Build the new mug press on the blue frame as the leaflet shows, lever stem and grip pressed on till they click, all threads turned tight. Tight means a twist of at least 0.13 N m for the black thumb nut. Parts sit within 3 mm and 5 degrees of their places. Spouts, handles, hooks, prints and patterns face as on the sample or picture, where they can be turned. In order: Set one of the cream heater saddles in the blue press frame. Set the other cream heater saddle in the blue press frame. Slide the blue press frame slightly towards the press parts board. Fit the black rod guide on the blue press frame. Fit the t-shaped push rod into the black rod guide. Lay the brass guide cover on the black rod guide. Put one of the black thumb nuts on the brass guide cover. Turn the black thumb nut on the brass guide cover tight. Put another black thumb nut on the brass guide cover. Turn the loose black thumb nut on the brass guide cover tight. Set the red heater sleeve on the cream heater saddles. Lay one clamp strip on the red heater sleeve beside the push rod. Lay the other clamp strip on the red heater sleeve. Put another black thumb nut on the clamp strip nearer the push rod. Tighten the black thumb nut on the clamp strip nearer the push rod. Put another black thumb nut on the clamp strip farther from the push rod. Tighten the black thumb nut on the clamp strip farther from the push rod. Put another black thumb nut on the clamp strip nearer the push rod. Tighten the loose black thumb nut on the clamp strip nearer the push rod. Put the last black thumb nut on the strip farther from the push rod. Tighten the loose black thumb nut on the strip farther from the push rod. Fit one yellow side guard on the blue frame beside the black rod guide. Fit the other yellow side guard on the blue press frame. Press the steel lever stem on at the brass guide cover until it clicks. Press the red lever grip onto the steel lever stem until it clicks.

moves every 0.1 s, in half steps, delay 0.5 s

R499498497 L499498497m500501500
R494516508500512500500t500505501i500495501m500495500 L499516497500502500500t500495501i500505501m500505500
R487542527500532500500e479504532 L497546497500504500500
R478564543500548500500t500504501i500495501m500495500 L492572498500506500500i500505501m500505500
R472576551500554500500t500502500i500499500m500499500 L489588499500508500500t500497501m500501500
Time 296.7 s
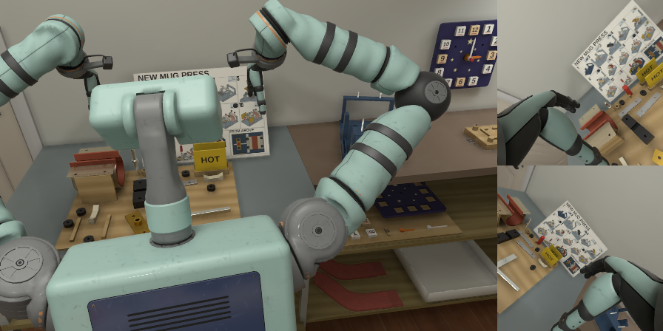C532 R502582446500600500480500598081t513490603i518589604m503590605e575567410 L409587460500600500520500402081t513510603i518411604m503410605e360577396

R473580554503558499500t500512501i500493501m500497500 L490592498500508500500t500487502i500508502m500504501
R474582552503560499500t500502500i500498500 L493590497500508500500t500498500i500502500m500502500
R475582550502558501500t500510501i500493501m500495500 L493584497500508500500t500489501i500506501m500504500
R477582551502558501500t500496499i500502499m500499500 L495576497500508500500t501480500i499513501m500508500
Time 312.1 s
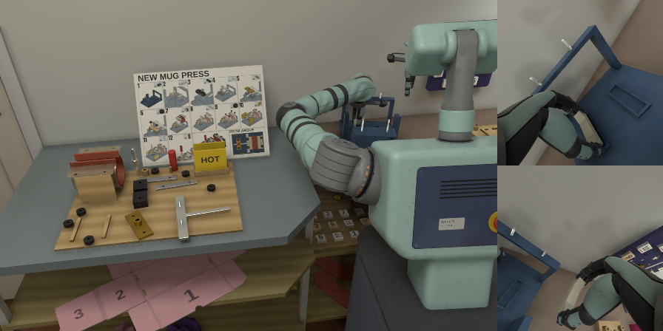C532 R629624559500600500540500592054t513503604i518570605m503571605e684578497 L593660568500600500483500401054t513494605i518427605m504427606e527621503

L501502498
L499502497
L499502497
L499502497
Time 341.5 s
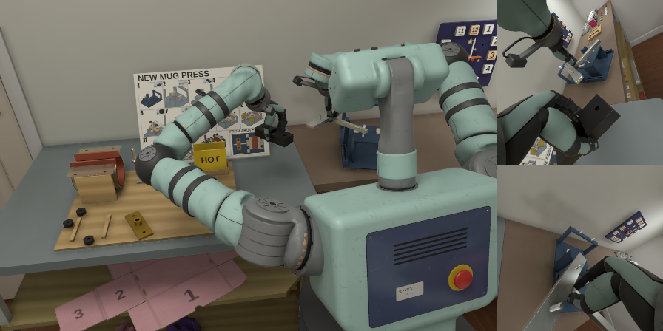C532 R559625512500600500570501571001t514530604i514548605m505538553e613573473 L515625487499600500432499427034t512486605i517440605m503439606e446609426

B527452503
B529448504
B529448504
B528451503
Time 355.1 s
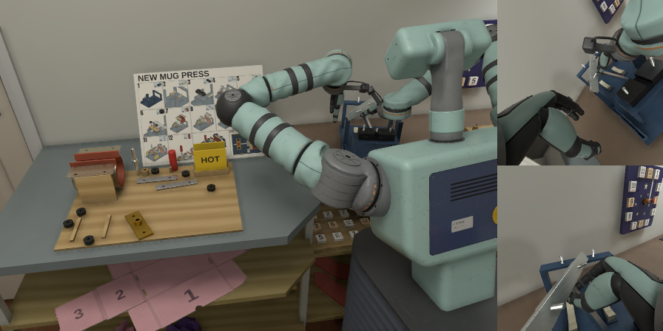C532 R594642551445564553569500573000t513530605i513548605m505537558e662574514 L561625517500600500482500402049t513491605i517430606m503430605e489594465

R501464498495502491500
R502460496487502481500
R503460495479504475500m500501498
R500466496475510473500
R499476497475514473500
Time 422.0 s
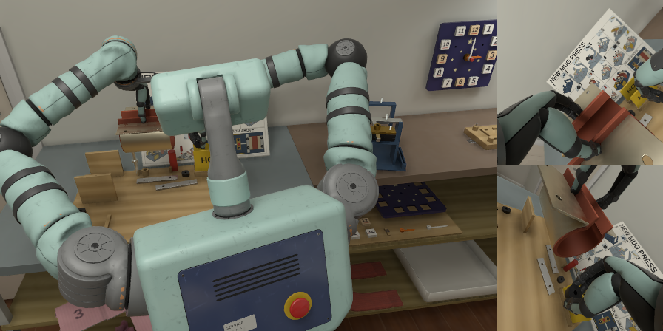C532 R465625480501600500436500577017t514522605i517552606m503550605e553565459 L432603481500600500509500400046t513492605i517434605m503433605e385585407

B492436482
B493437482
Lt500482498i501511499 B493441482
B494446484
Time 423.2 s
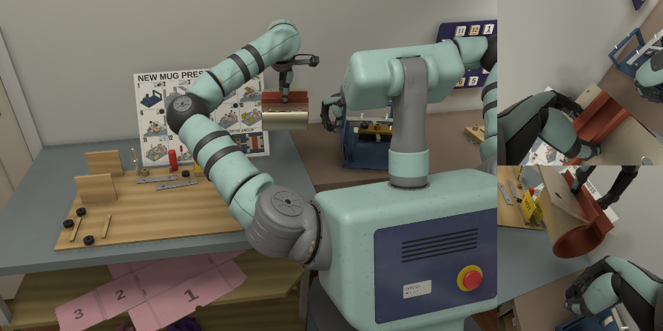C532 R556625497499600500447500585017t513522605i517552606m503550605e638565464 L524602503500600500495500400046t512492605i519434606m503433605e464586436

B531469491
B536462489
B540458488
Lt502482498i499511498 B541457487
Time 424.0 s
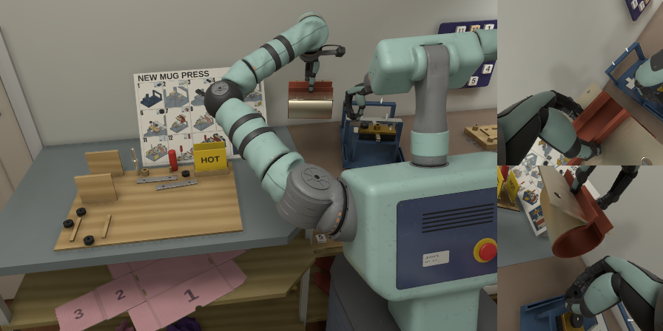C532 R577625518500600500451500587017t513522605i517552606m503550605e658566478 L545603524500600500490500400046t512492605i519434606m503433605e484586458

B517482494
B508492497
Rt505517495m500496498
hold
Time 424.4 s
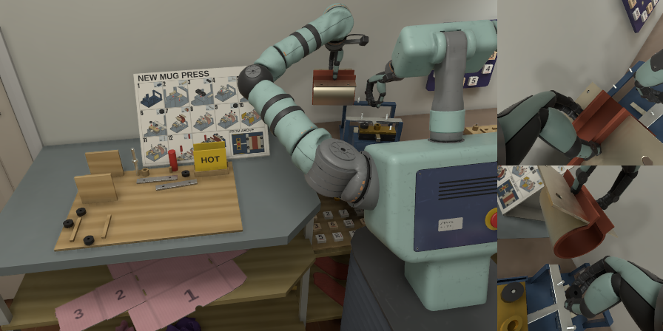C532 R597625538500600500454500589017t512522605i518552606m503551606e677565496 L566603546500600500487500401046t513492605i518434605m503433605e502585482

hold
hold
hold
hold
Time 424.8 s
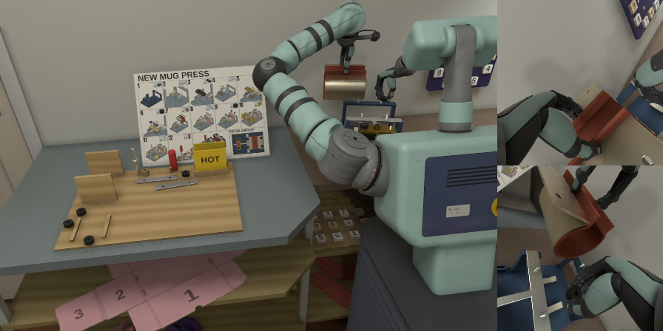C532 R605625545500600500455500589017t510522604i519551606m503551606e686565503 L574603553500600500485500401046t513492605i518434605m503433605e510585493

hold
hold
hold
R502498472500492500500t505517495m501498499 L499478517500484500500
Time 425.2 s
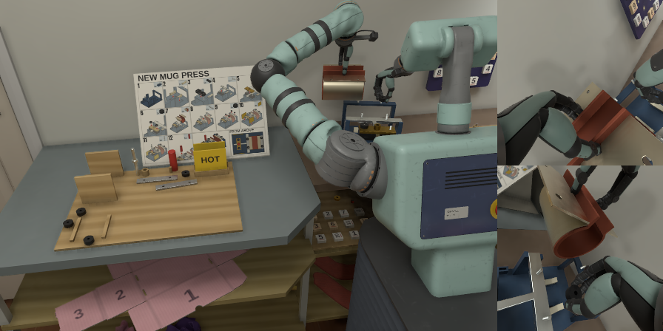C532 R604625545500600500455500589016t512522604i519551606m503550606e686565503 L573603553500600500485500401046t513492605i518434605m503433605e510586493

R502500444500482500500 L496462538500470500500
R502498424500478500500 L497456540502466501500
R502498415500476500500 L496458538502466501500
R501502412500474500500 L497472521502480501500
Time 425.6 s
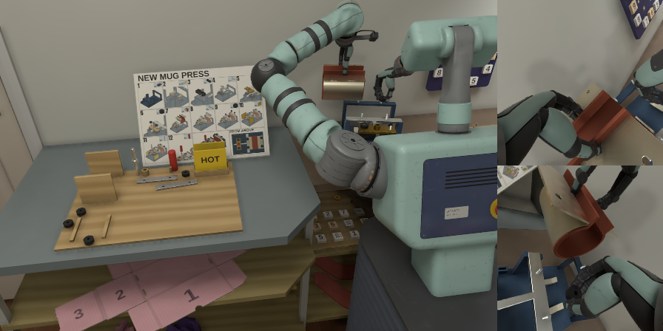C532 R604625544500600500455500589016t512522604i519551606m503550606e686565503 L573602553500600500485500401046t513492605i518434605m503433605e510585493

R500510419498472499500 L497488505502494501500
R499524445498476499500
R500532471498482499500 L499496497
R501522489497490501500
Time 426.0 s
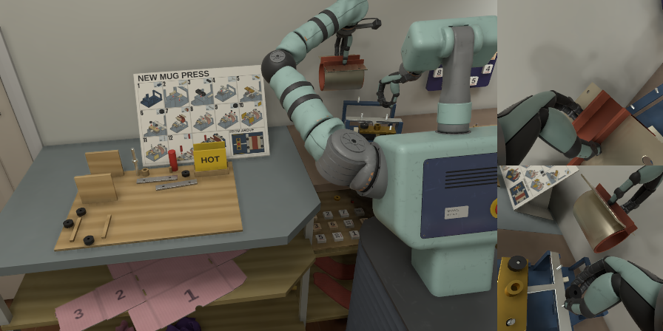C532 R604625532500600501444499583017t513522605i519552606m504550606e689565501 L572595561500600500506500400046t513492605i518434605m503433605e517581494

R500506496
hold
Lt503482498
hold
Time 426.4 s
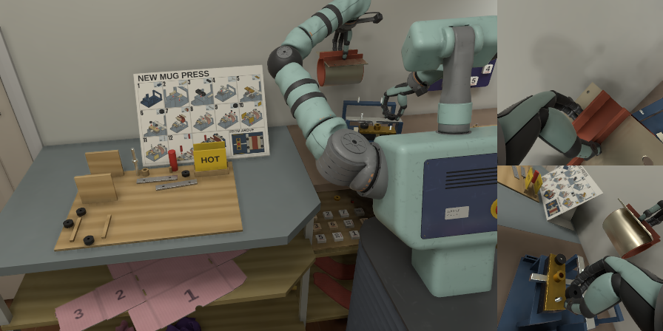C532 R604630518500600501429500571017t513522605i519552606m504550605e693565500 L572594563500600500512500401046t513492605i518434605m503433605e521578495

R501500498501500498500
R501502498
R501502498500508500500
R501502498500516500500e485492500 Lt500482497
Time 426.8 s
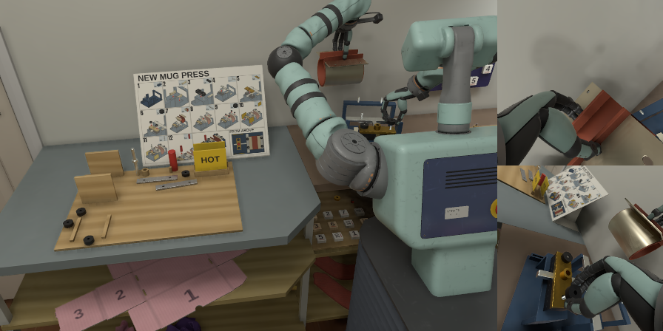C532 R604632517500600500428500569017t513522605i519552606m504550605e693567501 L572594563500600500512500401046t513492605i518434605m503433605e521578495

R500502496500526500500
R500502496500532500500
R501502498501536498500
R501502498503536499500
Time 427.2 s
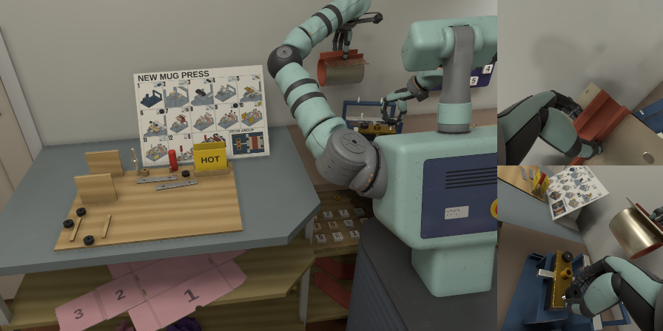C532 R604632517500600500428500570017t513522605i519552606m504550605e693567501 L572594563500600500512500401046t515492605i518434605m503434605e521578495

R501504498502536501500
R501504498500534500500
R502500496500520500500
Lt499482498
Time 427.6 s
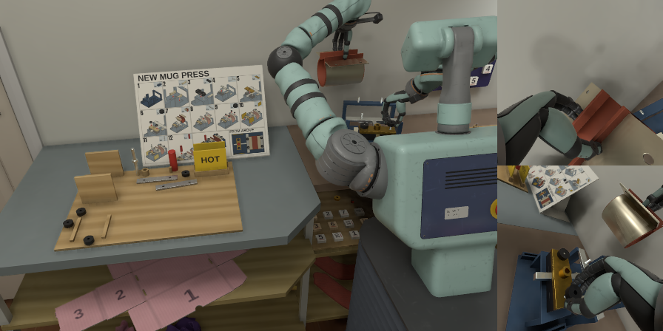C532 R604633517500600500444500583017t513522605i519552606m504550605e689564501 L572593563500600500512500401046t514492604i518434605m503433605e521578495

hold
hold
R499500497
R499504497500506500500
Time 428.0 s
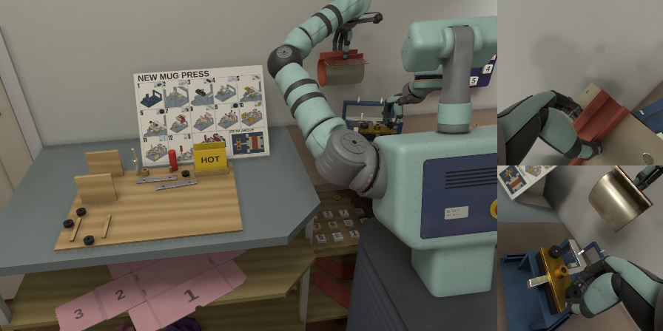C532 R605635517500600500467500595017t513522605i519552606m504550605e681561501 L572594563500600500512500401046t514492604i518434605m503433605e521578495

R501502498500530500500
R502498496500556500500
R502498496500568500500
R502498496501572498500
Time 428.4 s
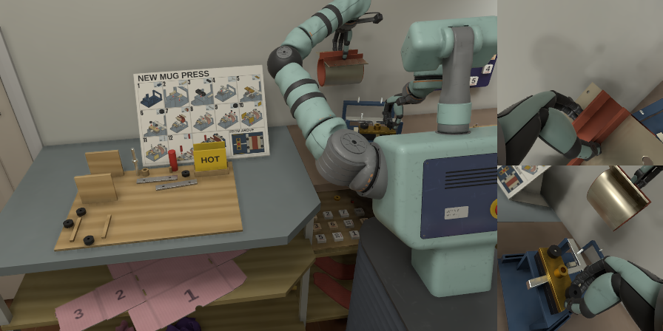C532 R605635517500600500468500595017t513522605i519552606m504550605e681561501 L572594563500600500512500401046t513492604i518434605m503433605e521578495

R502498496501572498500
R502498496500566500500t505517495i497484494m500498500
R502498496500540500500
R502498496500514500500
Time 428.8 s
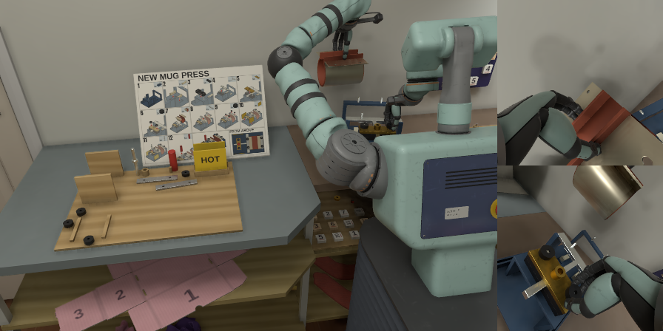C532 R605636517500600500497500600017t513522604i519552606m504550605e674559501 L572594563500600500512500401046t513492604i518434605m503433605e521578495

hold
Rt501517495i500484494
Rt500513497i500488496m499500500 Lt502482498
R499498497t500504499i500496499m500501500
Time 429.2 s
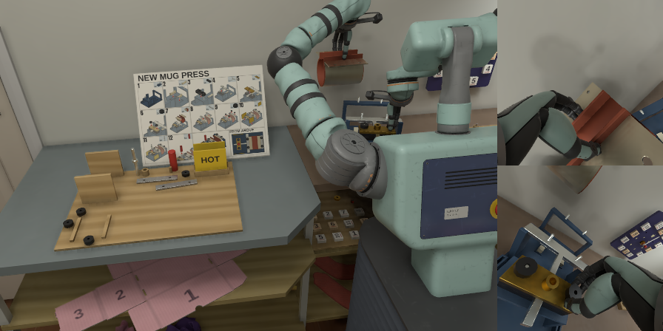C532 R605636517500600500545500589017t514522605i518552606m504550606e661557500 L572594563500600500512500401046t513492604i518434605m503433605e521578495

Rt500499500i500501500
Rt500498500i500501500m501501500
Rt500498500i500501500m500502500
Rt500497500i500502500m500503500
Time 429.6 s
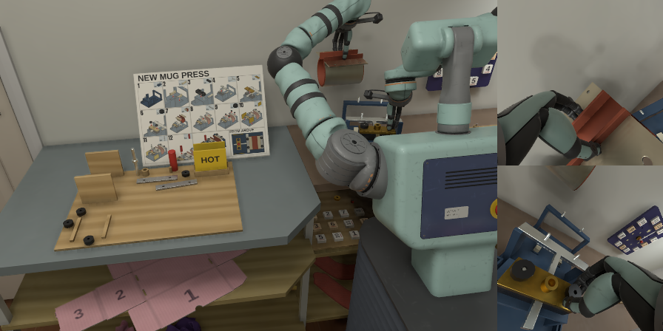C532 R605636517500600500548500588017t516522605i516552606m504549606e659557500 L572594563500600500512500401046t513492604i518434605m503433605e521578495

Rt500495500i500507499m500508500
Rt498491500i500511499m500516499
Rt498494500i501509499m500512499
Rt498498500i501504500m500507500
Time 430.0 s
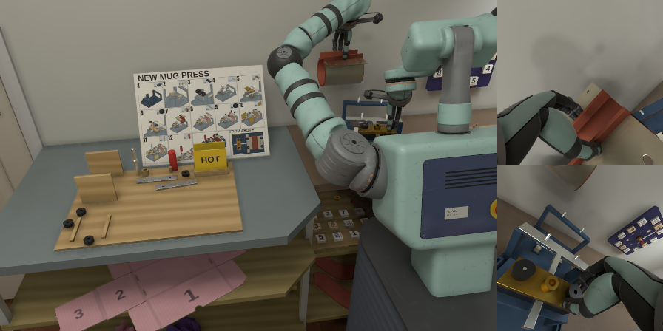C532 R605636517500600500548500588020t516520605i516555606m504551606e659557500 L572594563500600500512500401046t513492604i518434605m503433605e521578495

Rt498501500m500501500
hold
R503496499503500499500
R503492503514500493500
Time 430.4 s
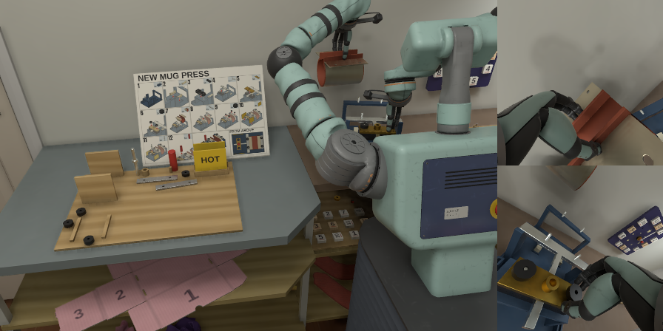C532 R605636517500600500548500588035t515514605i517563605m503561605e659557500 L572594563500600500512500401046t513492604i518434605m503433605e521578495

R501490512526500488500
R495492520519496491500
R489496528506492496500
R500494542501490498500
R518488548500490500500t500505499
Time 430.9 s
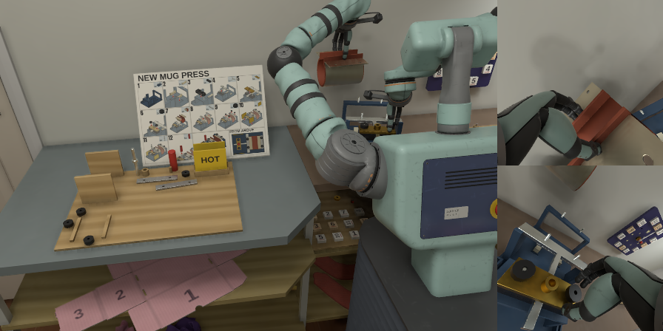C532 R605635517501600502548498588038t513514605i517565605m503565605e659557500 L572594563500600500512500401046t513492604i518434605m503433605e521578495

R543490522499490502500t498506499
R555494486501490503500t499502500
R526500459502492501500
R488506450501492498500t500499500
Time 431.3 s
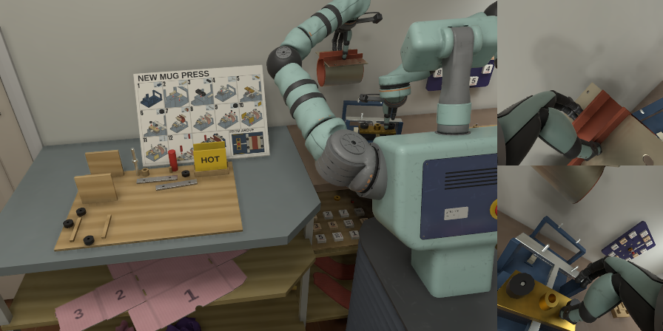C532 R604634523507599513544486589042t514510605i517564605m503565605e654555498 L571593562500600500512500401046t513492604i518434605m503433605e521578495

R466506464499490497500t500499500
R461502484498490499500
R466498506499492502500
R476498524500492500500t505501500
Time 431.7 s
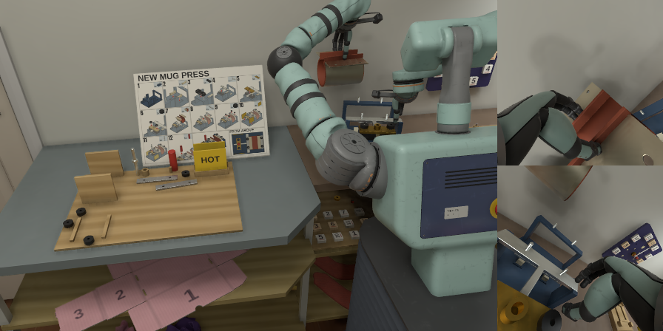C532 R612633525505599513537486592037t513515604i517564605m503565605e664555498 L572594563500600500512500401046t513492604i518434605m503433605e521578495

R490492541500492500500t505505500
R508488550502490501500t502506500
R537490530501490503500t500506500
R554494496499490502500t499502500
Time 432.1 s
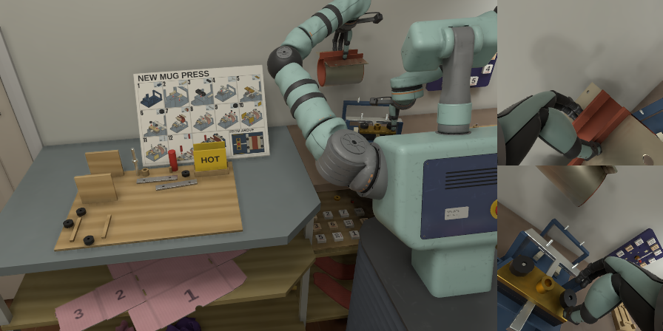C532 R605635519505599513530486594041t509511604i517564605m503565605e659554497 L572593562500600500512500401046t513492604i518434605m503433605e521578495

R531500466500492500500t498500500
R497506450503492499500
R473504459501492498500
R464502477498490499500 Lt500482498m500507498
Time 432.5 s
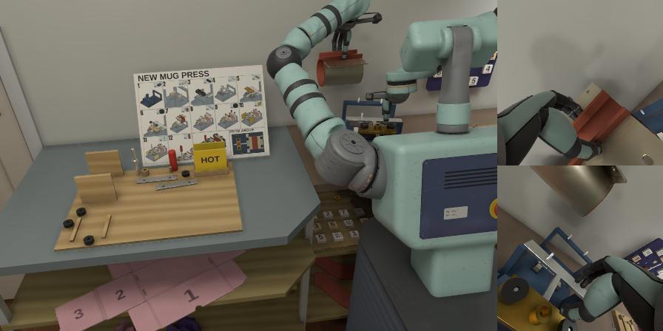C532 R604633528504599514523486596039t515513604i517564605m503565605e661556499 L571594563500600500512500401046t513492604i518434605m503433605e521578495

R465498499499490502500t504498500
R471498520500492500500t506501500
R482494540500492500500t505503500
R496488551500490500500t503506500
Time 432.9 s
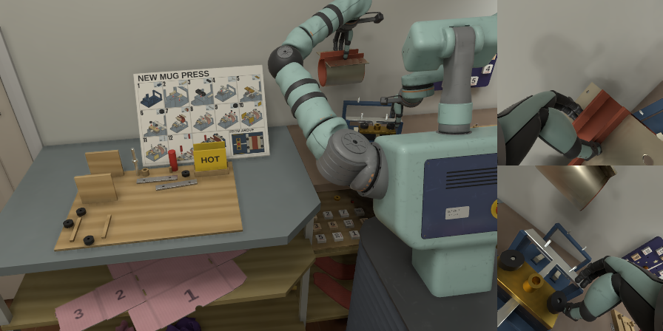C532 R609634521503599514517485597036t511516604i517564605m503565605e667555497 L572593563500600500512500401046t513492604i518434605m503433605e521578495

R530488536502490501500t500507500
R555492505501492503500t498503500
R538500471500492500500t498500500
R506508450500490500500t498499500
